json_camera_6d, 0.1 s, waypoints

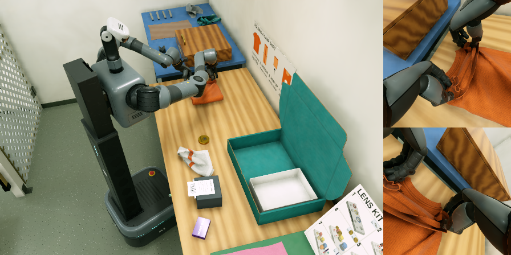R 136 -315 2030, 26 81 52, -9 -51 85, 14, tips 17 31 124, 25 62 125, 6 62 125, -14 62 121. L -22 -283 2012, 16 96 23, -47 28 -84, 13, tips 17 -32 124, 25 -62 125, 6 -62 124, -14 -62 121. Base. Camera 1214, -6 -72 -69
{"right": {"position": [0.136, -0.315, 2.030], "rotation": [-0.960, 0.272, 0.059, -0.093, -0.513, 0.853], "gripper": 0.014, "thumb": [0.017, 0.031, 0.124], "index": [0.025, 0.062, 0.125], "middle": [0.006, 0.062, 0.125], "ring": [-0.014, 0.062, 0.121]}, "left": {"position": [-0.022, -0.283, 2.012], "rotation": [0.866, -0.026, -0.499, -0.473, 0.276, -0.836], "gripper": 0.013, "thumb": [0.017, -0.032, 0.124], "index": [0.025, -0.062, 0.125], "middle": [0.006, -0.062, 0.124], "ring": [-0.014, -0.062, 0.121]}, "base": [0.000, 0.000, 0.000]}

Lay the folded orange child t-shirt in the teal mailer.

{"right": {"position": [0.136, -0.315, 2.030], "rotation": [-0.960, 0.272, 0.059, -0.093, -0.513, 0.853], "gripper": 0.015, "thumb": [0.017, 0.031, 0.123], "index": [0.025, 0.062, 0.125], "middle": [0.006, 0.062, 0.125], "ring": [-0.014, 0.062, 0.121]}, "left": {"position": [-0.022, -0.283, 2.012], "rotation": [0.869, -0.023, -0.495, -0.470, 0.279, -0.837], "gripper": 0.015, "thumb": [0.017, -0.032, 0.124], "index": [0.025, -0.062, 0.125], "middle": [0.006, -0.063, 0.124], "ring": [-0.014, -0.063, 0.121]}, "base": [0.000, 0.000, 0.001]}
